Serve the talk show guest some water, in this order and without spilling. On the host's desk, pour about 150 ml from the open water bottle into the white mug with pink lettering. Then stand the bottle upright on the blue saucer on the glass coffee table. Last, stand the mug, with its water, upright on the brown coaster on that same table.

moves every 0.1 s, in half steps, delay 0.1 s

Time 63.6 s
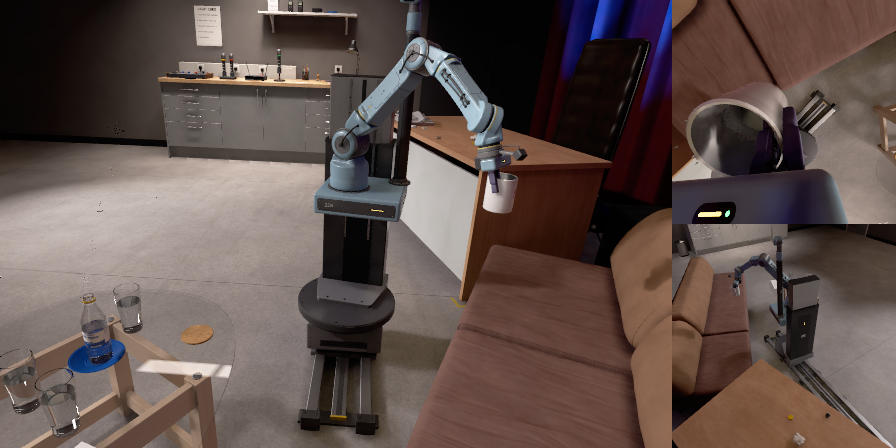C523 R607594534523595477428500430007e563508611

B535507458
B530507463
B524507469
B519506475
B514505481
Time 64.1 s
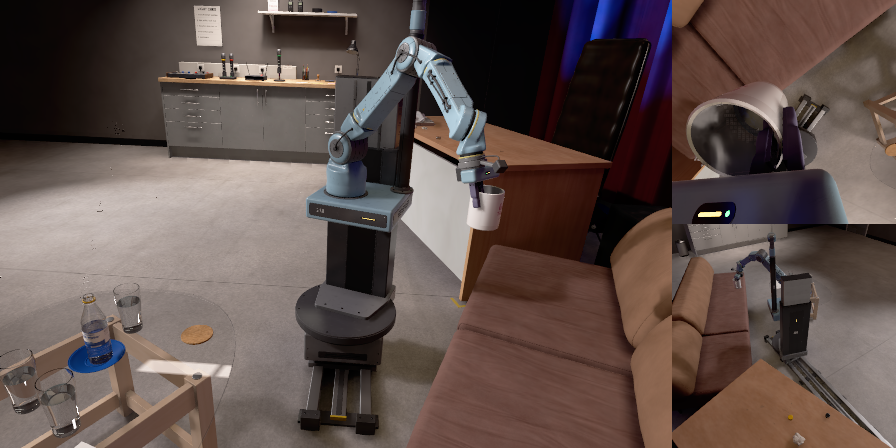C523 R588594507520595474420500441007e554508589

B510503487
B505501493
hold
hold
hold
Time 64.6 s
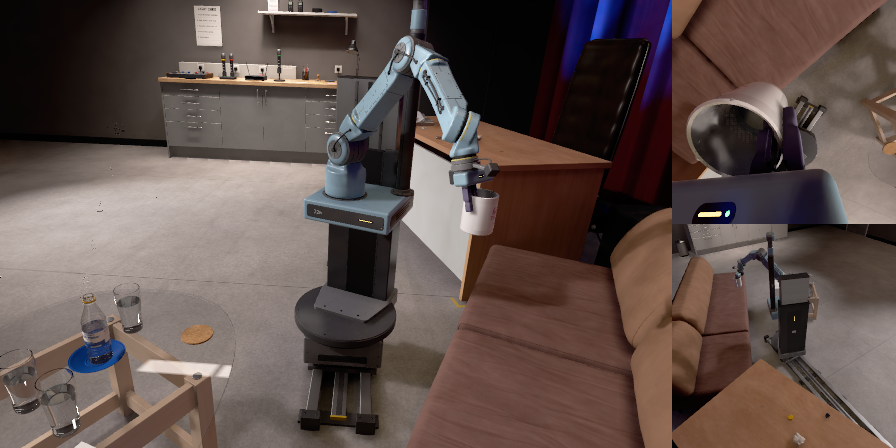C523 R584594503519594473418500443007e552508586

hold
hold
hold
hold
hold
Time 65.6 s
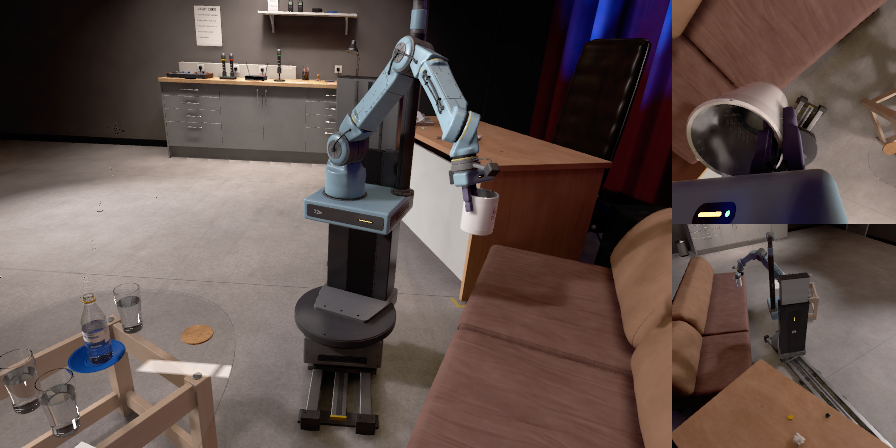C523 R584594503519594473418500443007e552508586

R490502503502502499500
R479506506502504499500
R462514509502508499500
R445522514500512500500
R425532520500518500500
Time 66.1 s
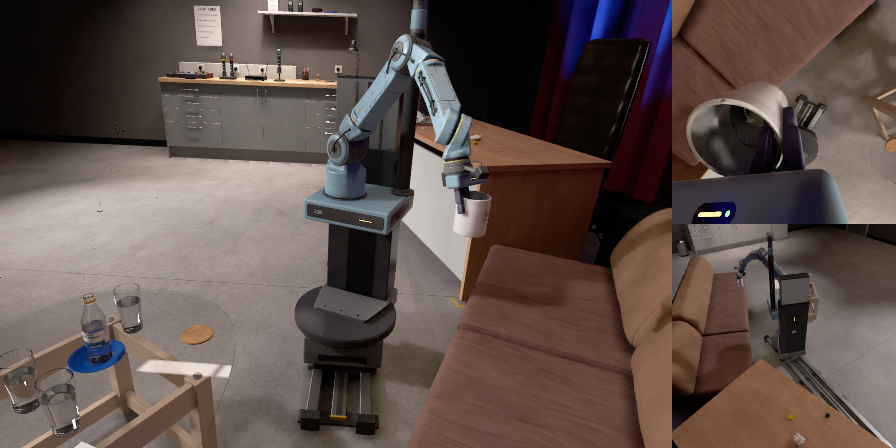C523 R576598504517595472415500448007e550507586

R411536522502522499500
R403540524502522499500
R401544525502522499500
R399544526500522497500
R401542525500522497500
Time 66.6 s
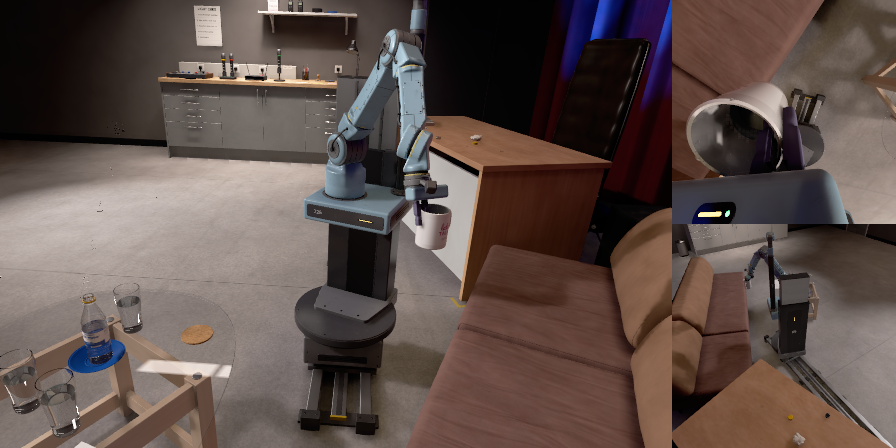C523 R550610511511594469406500466007e540504584

R398542525502524499500
R403542524502522499500
R399544526502522499500
R399542526502522499500
R410538524502522499500
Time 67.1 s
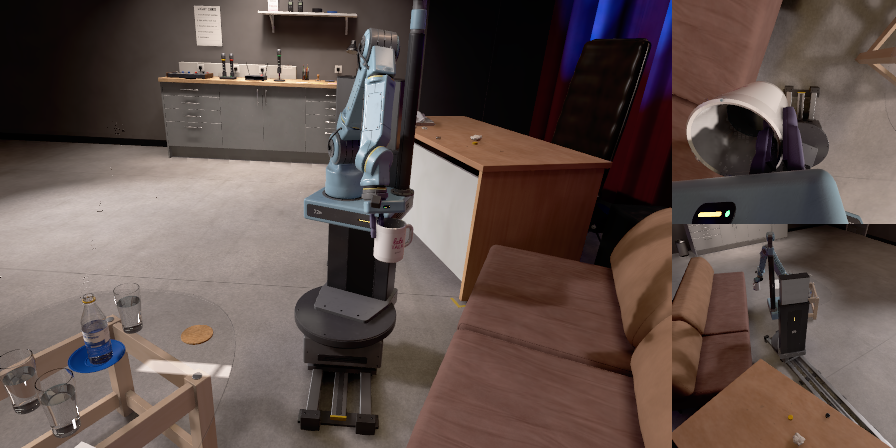C523 R522622517504595468401500487007e522504576

R417534520500520497500
R422532519500518497500
R425530520499516498500
R426530519500516500500
R416534521502520499500
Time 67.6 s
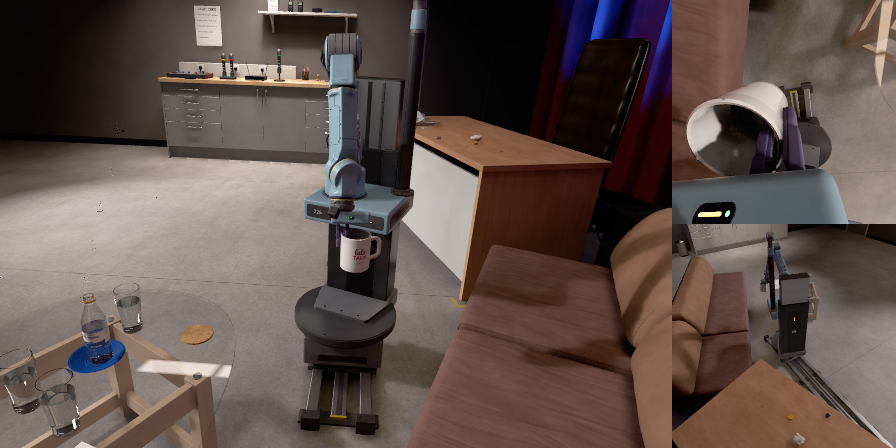C523 R500632522499595467400500505007e497508571

R407540523500522497500
R400542524500522497500
R401542525499522498500
R399544526499524498500
R399544526500522497500
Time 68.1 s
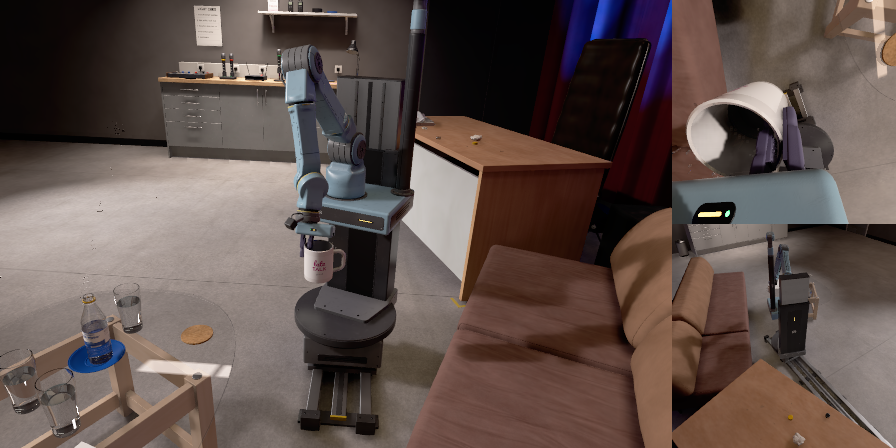C523 R474644528492595468403501526007e468519571

R401542525502522499500
R401540525500522500500
R402542527499524498500
R401542525499524498500
R401542525499522498500
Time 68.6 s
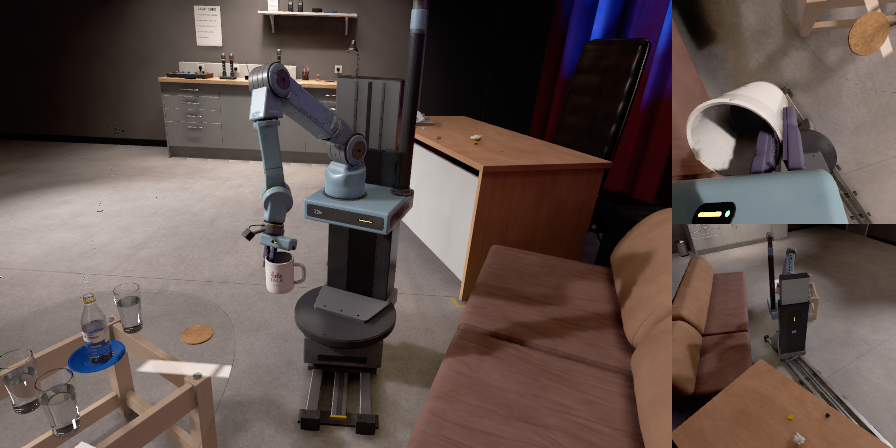C523 R446657535486595471412501547007e447531576

R401542525499522498500
R399544526500524500500
R399542526500524500500
R401542525499522498500
R401542525499522498500
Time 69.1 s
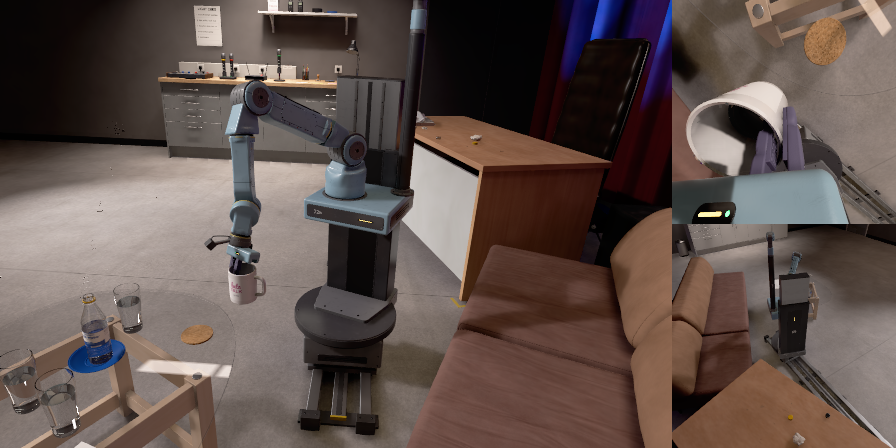C523 R419669542480595475424501564007e434543582

R399542526499522498500
R401542525499522498500
R410546524500520500500
R425550517500518500500
R440554510499514498500
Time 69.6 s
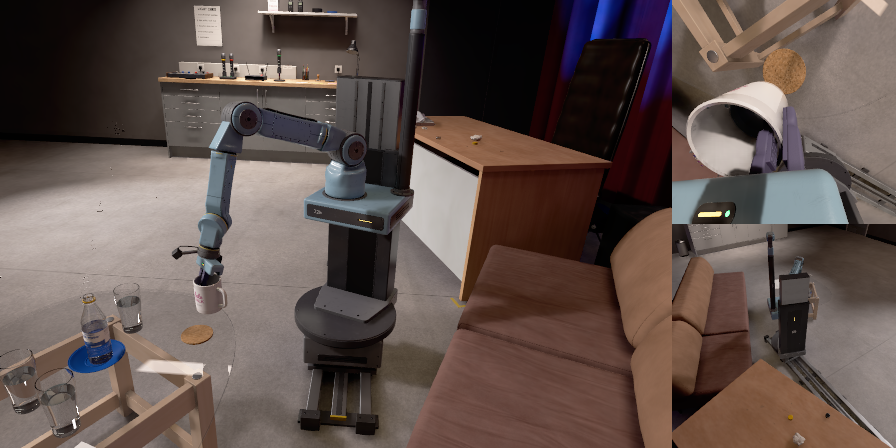C523 R393683548476595480438501579007e427559582

R455556507499508498500
R473554501500504500500
R488548497
R495534496
R498520497497500500500
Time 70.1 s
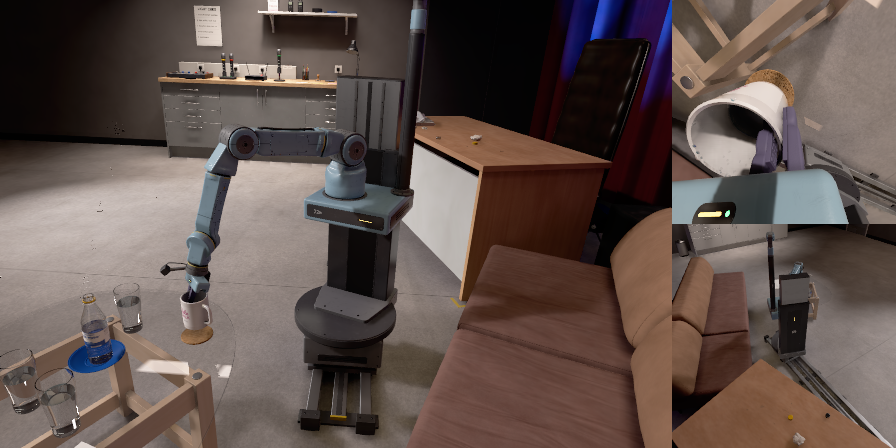C523 R386697549475595482441500581007e425574579

R499508498
hold
hold
R502496499
hold
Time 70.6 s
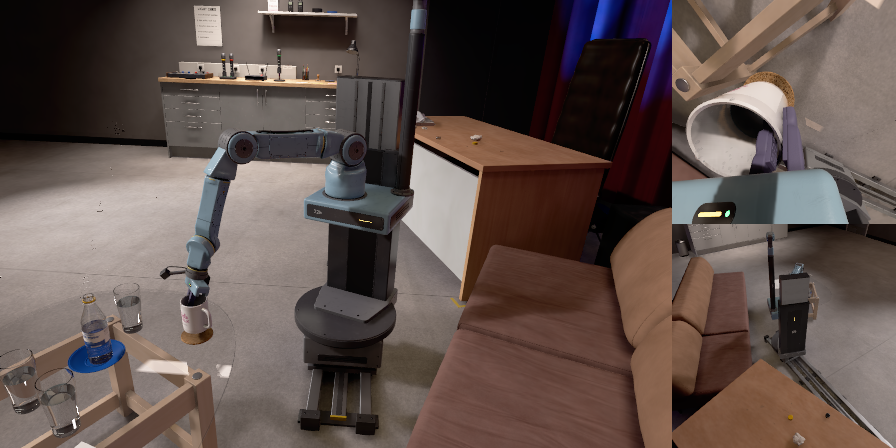C523 R386698548475595481441501581007e424575580

hold
R500498500497500500500
R500502500
R500506500
R500508497
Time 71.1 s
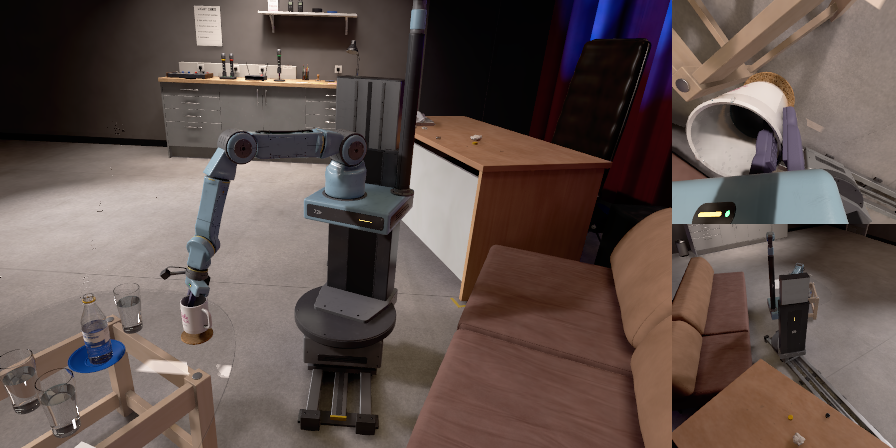C523 R386699548475595480442501581007e424576581

R500508500
R500508500
R500508500
R502508499
R500506500
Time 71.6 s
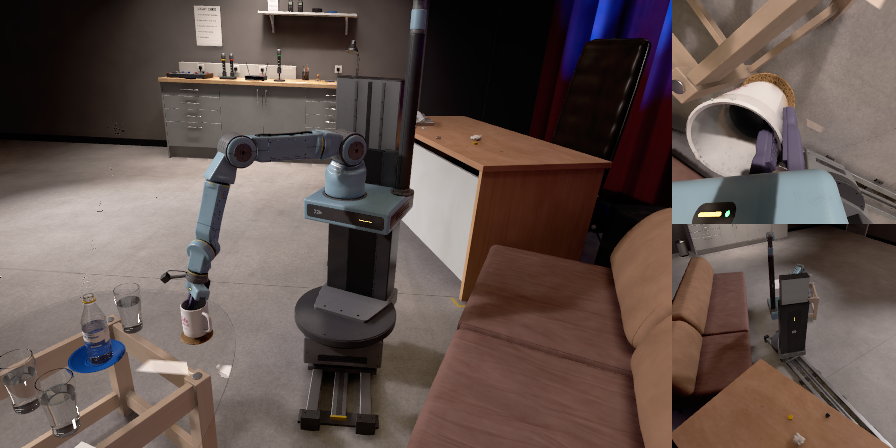C523 R386702548475595480441501581007e424579581

R500506500
R500508500
R501508502
R501508502
R500506500
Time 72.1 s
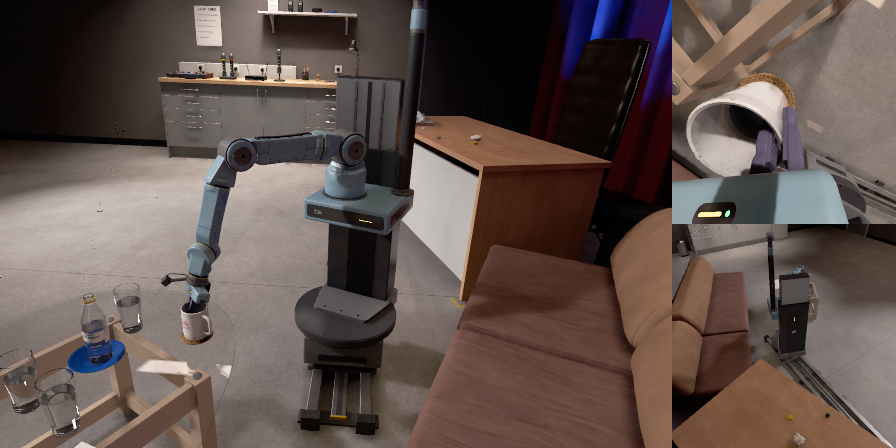C523 R386705548475595480441501581007e423582581

R500498500
hold
hold
hold
hold
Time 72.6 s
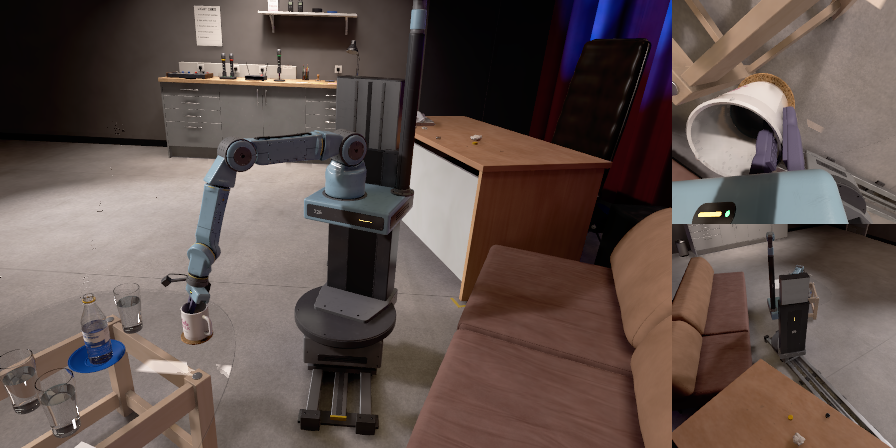C523 R386705548475595480441501581007e423582581

hold
R500500500500500500523
hold
R502500499
hold
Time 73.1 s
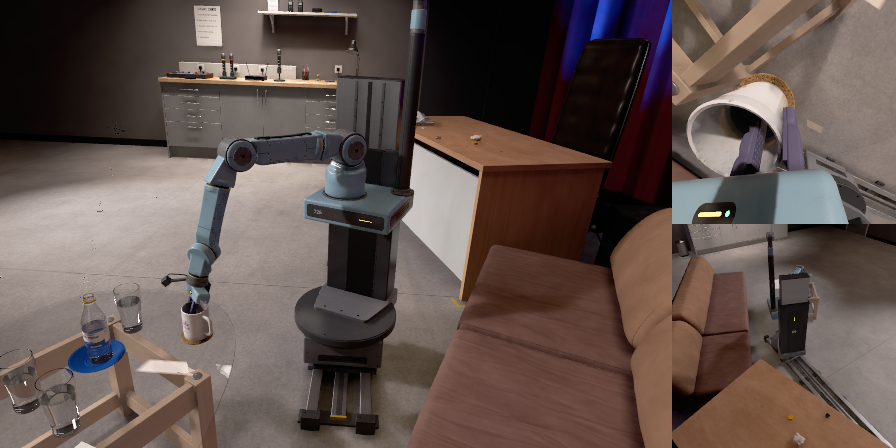C523 R386705548475595480441501581030e423582581

R500500500
R497500502
R495500506
R495494506
R500486503
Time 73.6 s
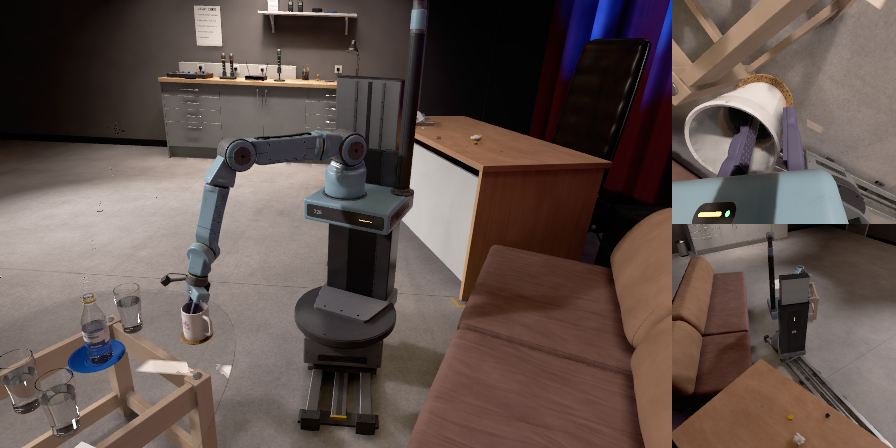C523 R385704549475595480441501581030e423581582

R500474500
R501464502
R506448505
R514440509
R523434517
